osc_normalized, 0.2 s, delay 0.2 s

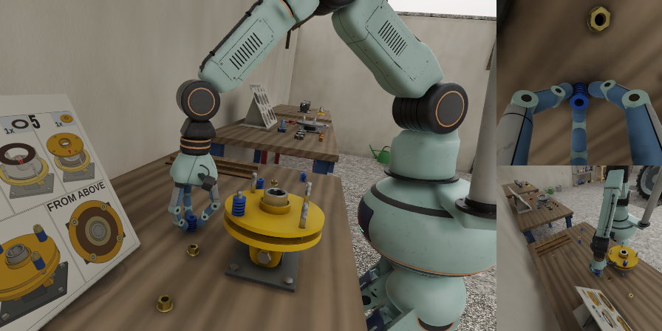R 453 275 846, -1 0 -100, 98 17 -1, 23, tips 0 -18 147, 19 11 147, -16 9 147. Base. Camera 230 812 1145, 20 -94 -28, -97 -24 11

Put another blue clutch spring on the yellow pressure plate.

[0.000, 0.000, 0.031, 0.000, 0.000, 0.000, 0.96, 0.000, 0.017, -0.007, -0.019, -0.013, -0.007, 0.023, -0.012, -0.010, 0.000, 0.000, 0.000]
